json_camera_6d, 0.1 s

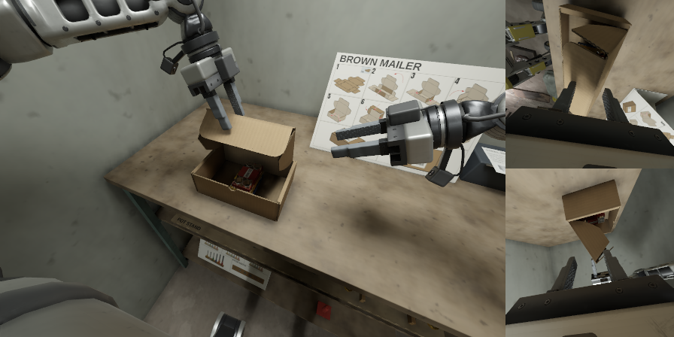R 169 -49 357, -78 9 61, -43 64 -64, 50. L -44 -112 411, 33 77 55, 42 -64 64, 50. Base. Head 19 45. Camera 415, 0 -71 -70
{"right": {"position": [0.169, -0.049, 0.357], "rotation": [0.448, 0.766, 0.461, -0.429, 0.637, -0.641], "gripper": 0.050}, "left": {"position": [-0.044, -0.112, 0.411], "rotation": [-0.842, -0.019, 0.539, 0.423, -0.644, 0.638], "gripper": 0.050}, "base": [0.000, 0.000, 0.000], "head": [0.326, 0.780]}

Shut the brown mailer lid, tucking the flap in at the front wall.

{"right": {"position": [0.168, -0.050, 0.357], "rotation": [0.449, 0.766, 0.460, -0.425, 0.636, -0.644], "gripper": 0.050}, "left": {"position": [-0.045, -0.112, 0.414], "rotation": [-0.842, -0.025, 0.538, 0.426, -0.644, 0.635], "gripper": 0.050}, "base": [0.000, 0.000, 0.000], "head": [0.326, 0.780]}
